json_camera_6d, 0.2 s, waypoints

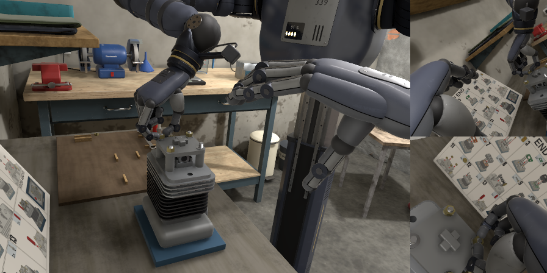R -87 6 599, -7 93 36, -75 19 -64, 1, tips 18 35 106, 18 58 108, 7 44 64, -10 41 57, -22 42 52. L 81 0 343, -57 53 63, 55 81 -18, 96, tips 15 12 123, 21 -106 124, 4 -107 125, -13 -107 121, -28 -103 103. Base. Camera 1286, 7 -93 -36
{"right": {"position": [-0.087, 0.006, 0.599], "rotation": [0.661, 0.312, -0.682, -0.747, 0.195, -0.635], "gripper": 0.001, "thumb": [0.018, 0.035, 0.106], "index": [0.018, 0.058, 0.108], "middle": [0.007, 0.044, 0.064], "ring": [-0.010, 0.041, 0.057], "little": [-0.022, 0.042, 0.052]}, "left": {"position": [0.081, 0.000, 0.343], "rotation": [0.611, -0.245, 0.753, 0.553, 0.813, -0.184], "gripper": 0.096, "thumb": [0.015, 0.012, 0.123], "index": [0.021, -0.106, 0.124], "middle": [0.004, -0.107, 0.125], "ring": [-0.013, -0.107, 0.121], "little": [-0.028, -0.103, 0.103]}, "base": [0.000, 0.000, 0.000]}

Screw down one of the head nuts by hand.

{"right": {"position": [-0.086, 0.006, 0.600], "rotation": [0.314, 0.370, -0.875, -0.947, 0.052, -0.317], "gripper": 0.000, "thumb": [0.018, 0.038, 0.104], "index": [0.019, 0.054, 0.105], "middle": [0.007, 0.044, 0.064], "ring": [-0.011, 0.042, 0.056], "little": [-0.021, 0.041, 0.052]}, "left": {"position": [0.081, 0.001, 0.343], "rotation": [0.611, -0.246, 0.752, 0.554, 0.812, -0.185], "gripper": 0.096, "thumb": [0.016, 0.012, 0.123], "index": [0.021, -0.106, 0.124], "middle": [0.004, -0.106, 0.125], "ring": [-0.013, -0.107, 0.122], "little": [-0.028, -0.105, 0.103]}, "base": [0.000, 0.000, 0.000]}
